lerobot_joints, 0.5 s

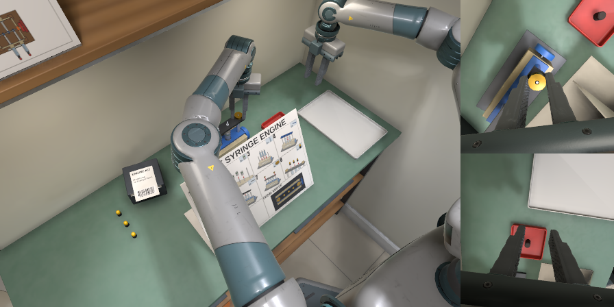R joints 108 38 -110 74 -74 85 -68, 719 -325 220, 0 1 -100, -98 -18 0, 38. L joints 96 1 -96 53 -82 89 -162, 735 -35 174, 0 0 -100, -57 -82 0, 27. Torso joints 685. Base. Camera 138 333 977, 49 -27 -83, -49 -87 0
{"right_j1.pos": 107.8, "right_j2.pos": 38.2, "right_j3.pos": -109.8, "right_j4.pos": 73.9, "right_j5.pos": -74.2, "right_j6.pos": 85.4, "right_j7.pos": -67.9, "right_grip.pos": 30, "left_j1.pos": 95.5, "left_j2.pos": 0.9, "left_j3.pos": -95.5, "left_j4.pos": 53.2, "left_j5.pos": -82.3, "left_j6.pos": 88.7, "left_j7.pos": -162.5, "left_grip.pos": 21, "t1.pos": 684.6, "forward.pos": 0.0, "left.pos": 0.0, "turn_left.pos": 0.0}

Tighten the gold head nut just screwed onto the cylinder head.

{"right_j1.pos": 107.8, "right_j2.pos": 38.2, "right_j3.pos": -109.8, "right_j4.pos": 73.9, "right_j5.pos": -74.2, "right_j6.pos": 85.4, "right_j7.pos": -67.9, "right_grip.pos": 30, "left_j1.pos": 95.8, "left_j2.pos": 0.7, "left_j3.pos": -95.9, "left_j4.pos": 53.0, "left_j5.pos": -82.1, "left_j6.pos": 88.6, "left_j7.pos": -151.2, "left_grip.pos": 32, "t1.pos": 684.6, "forward.pos": 0.1, "left.pos": -0.2, "turn_left.pos": 0.0}
